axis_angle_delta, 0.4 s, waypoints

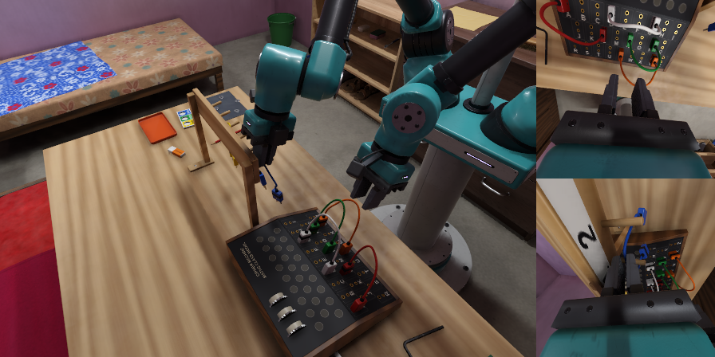R 749 -101 224, 26 -3 -96, -96 12 -26, 7. L 642 99 189, 33 -4 -94, -12 -99 0, 24. Camera 1038 347 689, -39 -59 -71, -80 60 -5

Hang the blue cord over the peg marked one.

right position: -0.4 0.1 0.9; rotation: 0.13 0.95 -0.28 0.1; gripper: 1.5
